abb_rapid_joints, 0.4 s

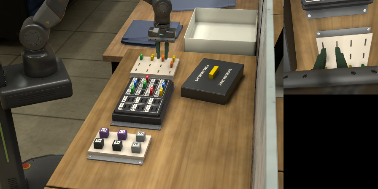R joints 14 43 80 0 57 -73, 557 -194 103, -1 0 -100, -85 52 1, 22. Torso joints 487. Base. Camera -73 -1904 963, 26 83 -50, 95 -32 -4
MoveAbsJ [14.3,42.9,80.4,-0.1,57.1,-72.9], vmax, fine, tool0;
g_MoveTo 21.7;
Set_torso [487.1];
Set_base [0.0,0.0,0.0];

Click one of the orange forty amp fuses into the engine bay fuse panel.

MoveAbsJ [8.9,49.9,73.7,0.2,56.7,-67.8], vmax, fine, tool0;
